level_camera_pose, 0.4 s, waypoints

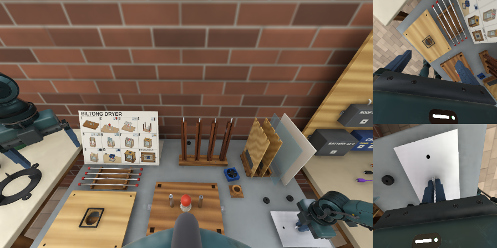R 447 678 184, 1 100 0, -2 0 -100, 6. L -388 340 276, 0 100 0, 77 0 63, 110. Base. Head 0 40. Camera 712, 0 64 77, 100 0 0
R612670296501600500498500400006 L403585319500600500577500563110 B500500500 E500500

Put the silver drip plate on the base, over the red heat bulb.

R612666296501600500498500400000
